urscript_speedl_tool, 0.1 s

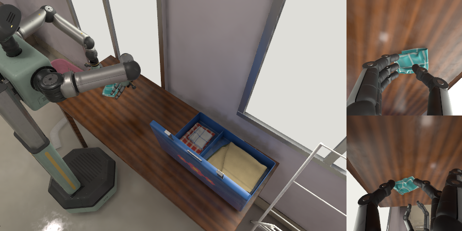R -332 1309 1211, -21 96 17, -65 -1 -76, 40, tips 0 -30 145, 23 98 133, 0 28 146, -23 99 132. L -524 1344 1323, 4 100 -3, 45 1 89, 29, tips 0 27 145, 23 -20 147, 0 -20 147, -23 -19 147. Base. Camera 1452, 0 80 60, 100 0 0

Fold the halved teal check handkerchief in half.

speedl(in_tool([0.031, 0.005, -0.029, -0.06, -0.07, 0.01]), a=5) # right
rq_move(173) # right
set_thumb([0.000, 0.000, 0.000]) # right
set_index([0.000, 0.000, 0.000]) # right
set_middle([0.000, 0.000, 0.000]) # right
set_ring([0.000, 0.000, 0.000]) # right
speedl(in_tool([-0.024, -0.023, 0.029, 0.01, 0.05, -0.21]), a=5) # left
rq_move(203) # left
set_thumb([0.000, -0.022, 0.010]) # left
set_index([0.000, -0.015, 0.010]) # left
set_middle([0.000, -0.016, 0.010]) # left
set_ring([0.000, -0.014, 0.000]) # left
set_base([0.000, 0.000, 0.00])
